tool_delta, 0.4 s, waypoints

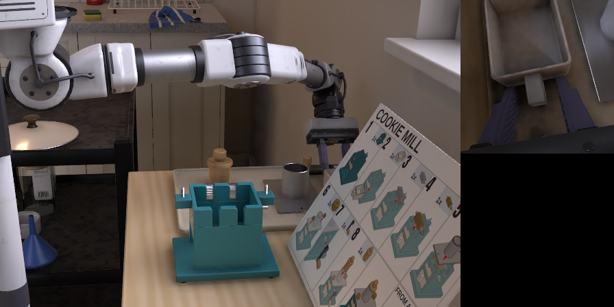R 248 523 1290, 9 77 -63, -99 -1 -15, 40. Base. Camera 554, 1 35 94, 100 -2 0

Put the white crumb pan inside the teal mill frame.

R500500500500500500460 B500500500
